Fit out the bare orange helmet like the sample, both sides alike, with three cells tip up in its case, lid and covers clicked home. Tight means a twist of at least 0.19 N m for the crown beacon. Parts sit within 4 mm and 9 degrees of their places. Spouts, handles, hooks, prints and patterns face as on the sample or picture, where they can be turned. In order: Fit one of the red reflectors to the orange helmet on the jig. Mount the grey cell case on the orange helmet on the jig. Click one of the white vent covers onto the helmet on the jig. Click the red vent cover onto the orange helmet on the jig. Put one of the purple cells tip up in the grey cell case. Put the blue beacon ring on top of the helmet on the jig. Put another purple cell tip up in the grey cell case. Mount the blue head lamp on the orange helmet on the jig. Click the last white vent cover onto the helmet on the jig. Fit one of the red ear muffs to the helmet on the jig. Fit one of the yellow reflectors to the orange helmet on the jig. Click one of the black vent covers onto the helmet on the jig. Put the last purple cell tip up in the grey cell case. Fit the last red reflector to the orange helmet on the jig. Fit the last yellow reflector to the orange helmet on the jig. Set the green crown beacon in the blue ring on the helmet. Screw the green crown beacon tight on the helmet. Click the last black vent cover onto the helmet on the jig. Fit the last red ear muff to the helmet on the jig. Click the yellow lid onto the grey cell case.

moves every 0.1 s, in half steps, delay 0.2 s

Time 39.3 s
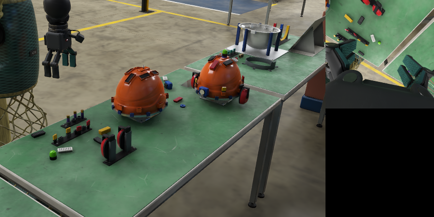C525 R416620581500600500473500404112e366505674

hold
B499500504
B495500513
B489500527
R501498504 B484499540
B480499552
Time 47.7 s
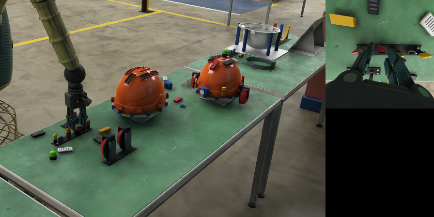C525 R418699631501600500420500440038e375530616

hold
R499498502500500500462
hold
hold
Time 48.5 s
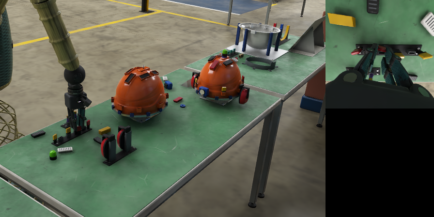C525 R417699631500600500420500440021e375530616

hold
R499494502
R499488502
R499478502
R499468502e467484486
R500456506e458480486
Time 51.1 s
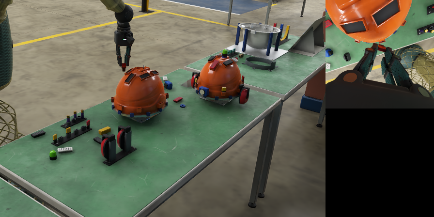C525 R465652715500600500404500473021e386520670

R561574543501508498500e566564544
R542572527501506498500
R527560516501504498500
R512540508
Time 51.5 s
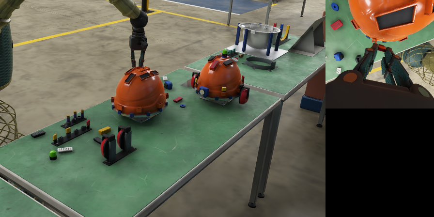C525 R479665727499600500402499480021e400532681

R504524501
hold
R498502499
hold
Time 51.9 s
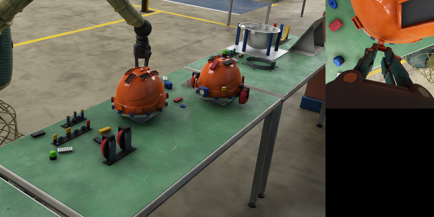C525 R482673728500600500402500482021e403536684

hold
R499504502
R501510502
R501514502
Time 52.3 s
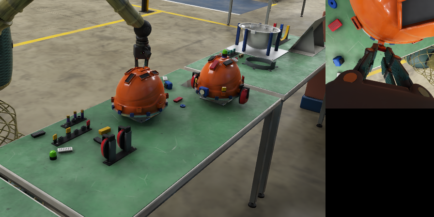C525 R482673728500600500402500482021e403536684

R499516502
R500516500
R500514500
hold
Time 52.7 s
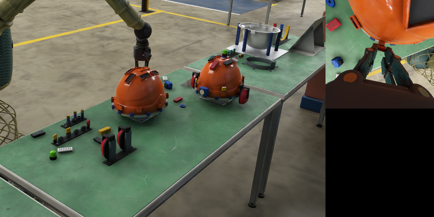C525 R482676729500600500402500482021e404538685

hold
hold
R498506499
R500510500
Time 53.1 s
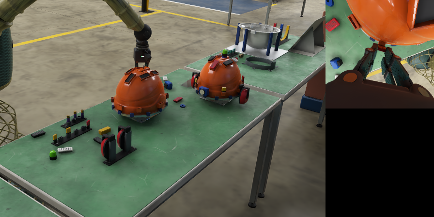C525 R482677728500600500402500482021e404538685

R500516500e509510492
R500520500502500501500e510512493
R500518500e507510498
R499512502e504506499
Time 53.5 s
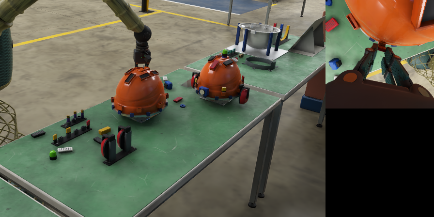C525 R482680728500600500402500482021e406540685

R499514502e504506499
Re505506497
hold
hold
R500506500500500500500
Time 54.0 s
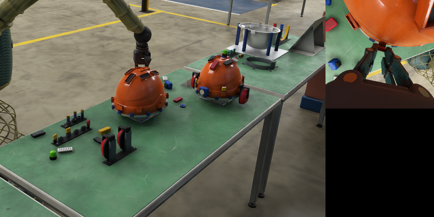C525 R482680729500600500402500482021e406540685

R500500500500500500511
hold
hold
hold
R500496500
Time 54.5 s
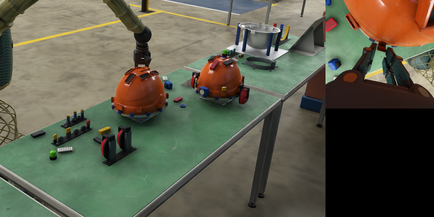C525 R482680728500600500402500482032e406540686

R500492500
R498484499
R499472502500498500500
R500462506500492500536
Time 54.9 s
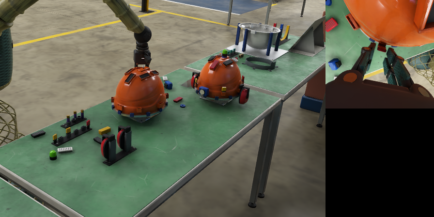C525 R482679728500600500402500481032e405539685

R502460515500478500500e492490483
R505464526500462500500e500498479
R508476536500444500500e509512482
R509490546500430500500e519524485
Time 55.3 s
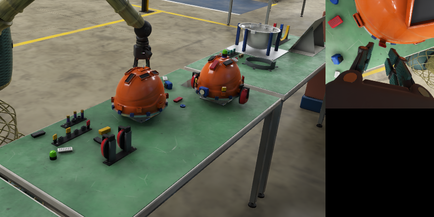C525 R482671731501600500405500470065e403537682

R510506553500422500500e528536489
R512518553500420500500e533544493
R512530551500420500500e536552498
R512538553500420500500e537556502
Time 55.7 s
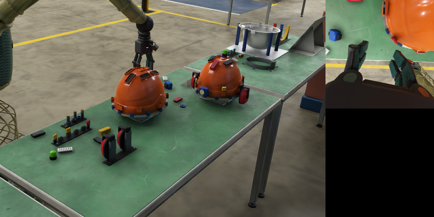C525 R484670741500600500433500426068e409544680

R510546553500420500500e538562505
R510550553502420501500
R512552553502418501500
R512548551500420500500
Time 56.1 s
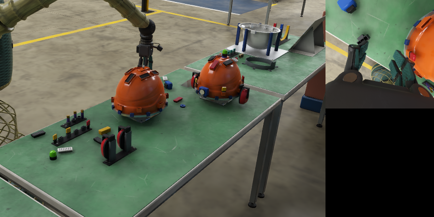C525 R487679752500600499487499401068e417557681

R509544546501428498500
R507538540502438499500e522550511
R504526528502456501500e517540505
R503516518500474500500e510524503
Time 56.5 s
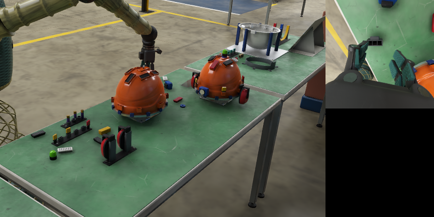C525 R489689763500600499542499409068e423569686

R501506511501488498500
R497502503
hold
R501500498500500500500
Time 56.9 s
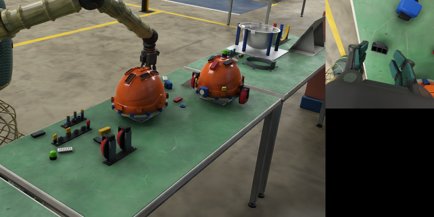C525 R490692766500600500558500418068e424573686

hold
hold
R499506502
R501514502
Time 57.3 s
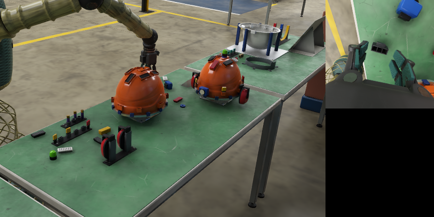C525 R490692766500600500558500418068e424573686

R501526502
R501532502
R499536502
R500534500
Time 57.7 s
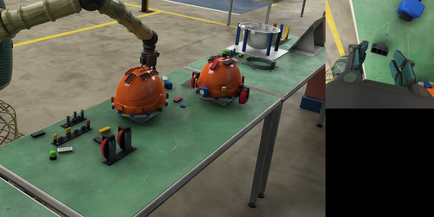C525 R490697766500600500558500418068e425576688

R500528500
R498520499
R498512501
R499506502
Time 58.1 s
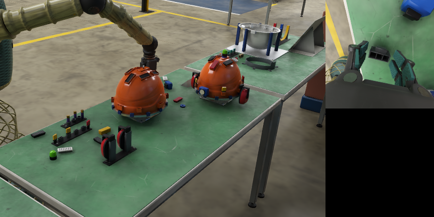C525 R490703766500600500558500418068e426579689

R500502500
hold
R498498499502500501460
R500500500502500501460
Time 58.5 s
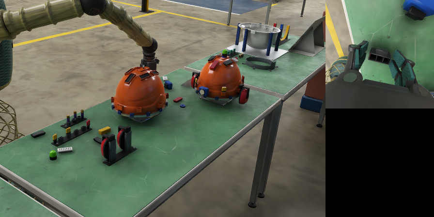C525 R490705766500600500558500418068e426580690

R500500500500500500460
R499500502500500500460
R499500502500500500490
R500500500500500500490
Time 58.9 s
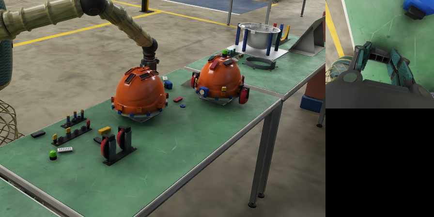C525 R490705766500600500558500418051e426580689

R500500500500500500490
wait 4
R498494499
R499486498500502500500
R502474494500512500500e495484490
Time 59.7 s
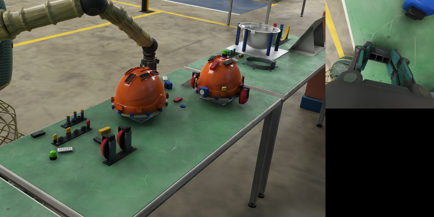C525 R490704766500600501558501418051e426580689

R505464489500524500500e493478490
R509460478500542500500e488466490
R511458468498558499500e486460492
R515460463498570499500e486462492
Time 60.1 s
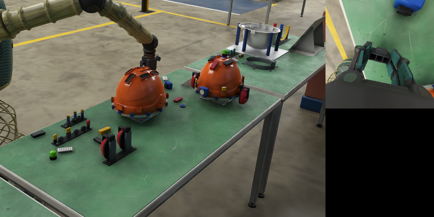C525 R491698763500600501542501409051e425574687

R516462459499576502500
R517462457499580502500
R516462459500580500500
R516462461498578499500e481460501
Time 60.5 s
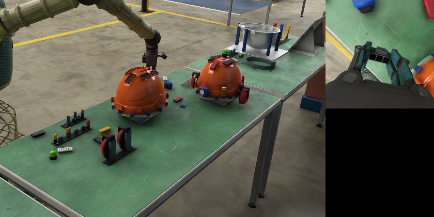C525 R495689755500600501487501401051e421566685

R514462458498578499500e482464499
R517462457498580499500
R517462457500580500500
R516462459500580500500
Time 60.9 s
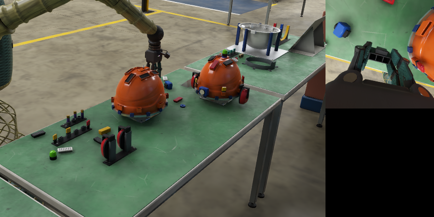C525 R498681746500600500434500425051e417557686

R516464459500578500500e481470507
R516466459498578499500e483474508
R517470457498580499500
R516480459500580500500
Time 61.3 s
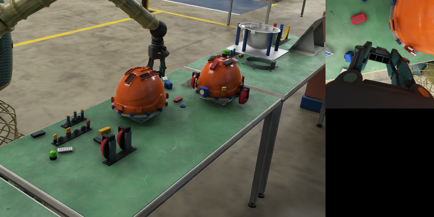C525 R502673736501600500403501476051e413551687

R516490461500578500500
R516506461498574499500e497498516
R514518465498566499500e502506513
R510526472500552500500e506512514
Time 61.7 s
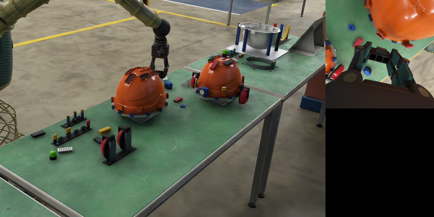C525 R505671728501600500406501533051e411548691

R508528481500536500500
R503522490501518498500
R501516498501506498500
R498508499
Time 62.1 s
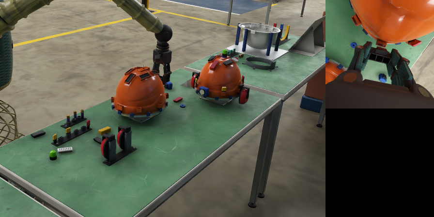C525 R507677723501600500419500559051e412551693

hold
hold
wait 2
R500504500
R500510500
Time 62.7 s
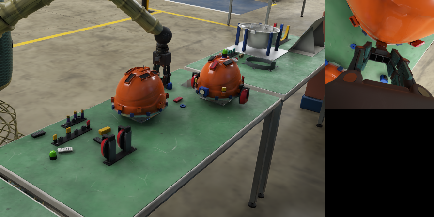C525 R507678723501600500419501559051e413551693

R500514500498502499500
R500516500
R500516500500500500500
R500514500
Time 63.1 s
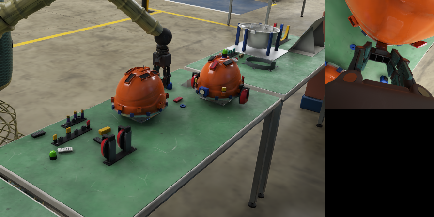C525 R507680723501600500420501560051e413553695

hold
hold
hold
R499506502
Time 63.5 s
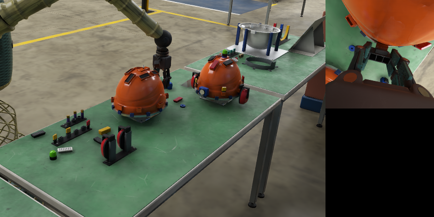C525 R507682723501600500420501560051e414554695

R499512502
R500520500
R500524500
R500522500
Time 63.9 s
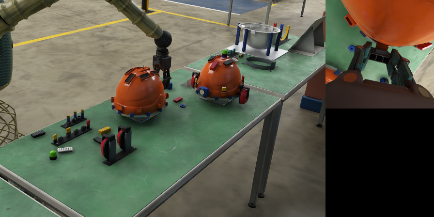C525 R507684723501600500420501560051e415555695

R500514500
R498512501
hold
hold
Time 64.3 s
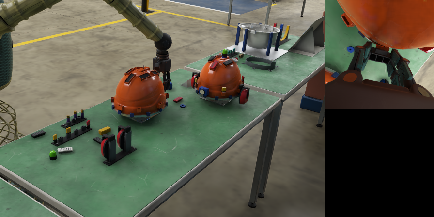C525 R507686723501600500420501560051e415556695

R500506500
R500500500500500500511
hold
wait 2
R498496501
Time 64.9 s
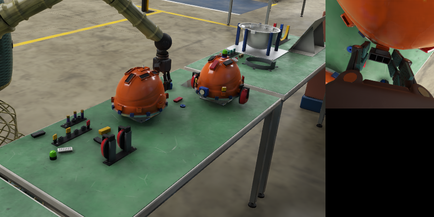C525 R508686723501600500420501560062e415556695

R500492500
R500484500
R499470502e492484491
R498460506
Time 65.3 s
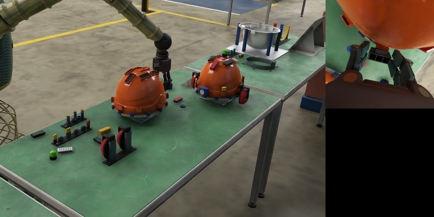C525 R508685723501600500420501560062e415555695

R500456521500494500500
R504460545500490500480
R505478574500482500500
R509498598500476500500
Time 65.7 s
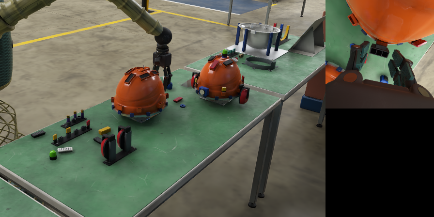C525 R508677726501600500418501557062e412551696

R510518615499472502500e515548556
R512530624500470500500e520560560
R511538626500470500500e519568564
R511538626500468500500
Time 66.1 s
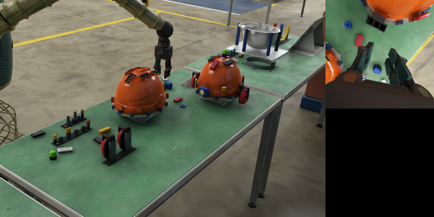C525 R509677748500600500409500542042e415560708

R511538626501468498500
R511540628502468499500
R511542626502470499500
R512542622501472498500
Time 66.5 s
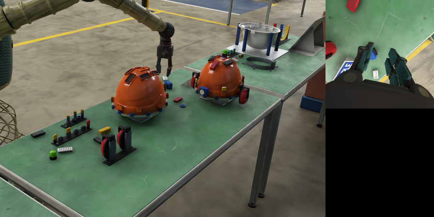C525 R512685775500600499402500519042e418578724

R511540612501472498500
R510536595501476498500
R508526567502484499500
R504518543502490499500
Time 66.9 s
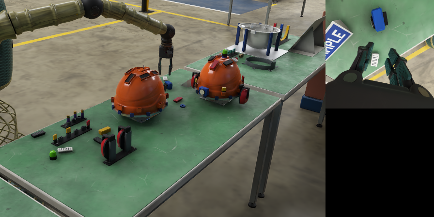C525 R514694800500600500400500498042e417604739

R503508520
R500502506
R502498499500500500500
hold
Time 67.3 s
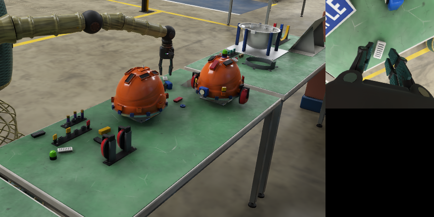C525 R514697808501600500400501491042e416615743

hold
R500506500
R498514499
R500524500
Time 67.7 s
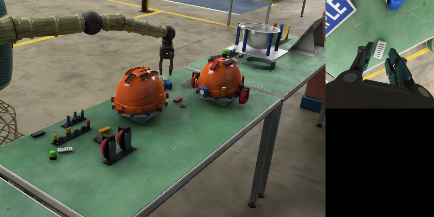C525 R515697808500600500400500491042e415617743

R502528501
R500530500
R498524499
R500514500
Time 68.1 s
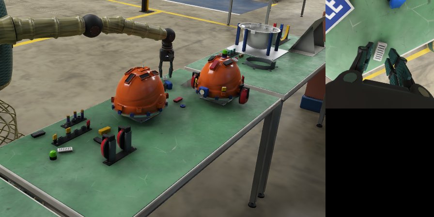C525 R515703808500600500400500491042e415623744

hold
R499504502
hold
R500500500500500500460
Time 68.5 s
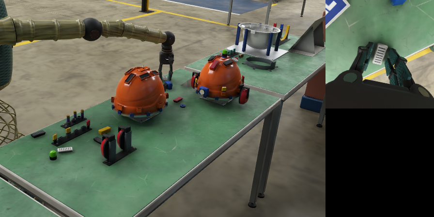C525 R515706808500600500400500491042e415625744

R500498500501500498460
R500498500500500500461
hold
R498504499
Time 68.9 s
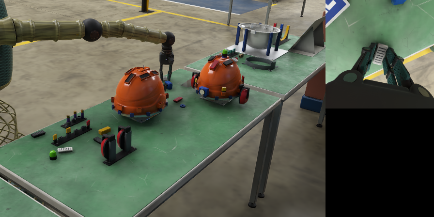C525 R515706808501600501400501491026e415624744

hold
hold
hold
hold
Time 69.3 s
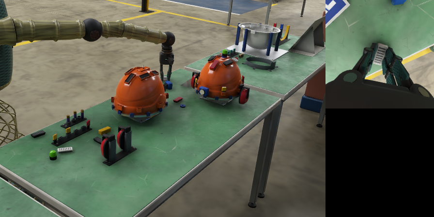C525 R515706808500600500400500491025e415625744

R500492500
R499484498499498498500
R494470486498490499500
R486460469496478499500
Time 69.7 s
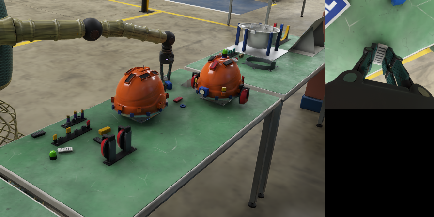C525 R515704808501600500400501491025e415622744

R480448446492464500500e508368459
R471442429489454501500
R465438413485442502500
R460438401482434503500
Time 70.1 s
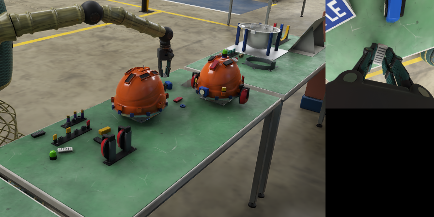C525 R511695797503600495406501467025e417595736

R457436396482430505500
R458436394481430507500
R458436392479428508500e483400430
R460438395478430510500
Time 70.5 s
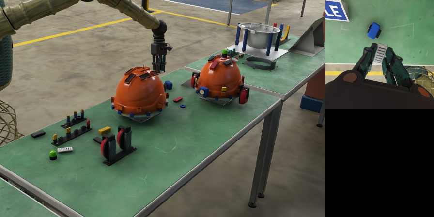C525 R502681775506599485434493425025e413566723

R460436393477430514500
R460438393477432516500
R460438393477432516500e472430425
R460438395476432518500e471436421
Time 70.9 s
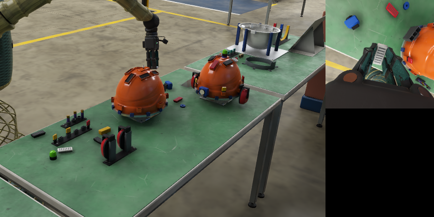C525 R493668752509596473481476405025e407547707

R460436393475432522500e467440420
R462438395475434522500e466446423
R464444400475438522500e467452426
R467452405477446522500e470462431
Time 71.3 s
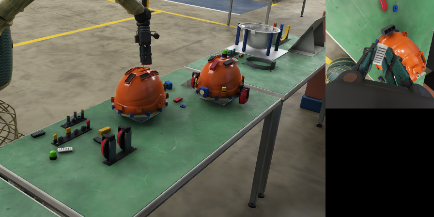C525 R485655730513592463533461414025e400533689

R477468420480458519500e478476446
R486486440486470513500
R496500463491482508500
R501508482
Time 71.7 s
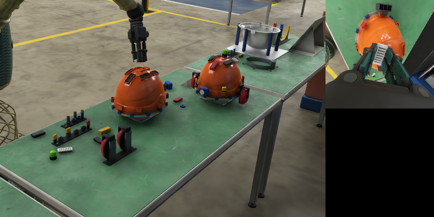C525 R479648713515588455563457436025e395527677

R502508494
hold
hold
hold
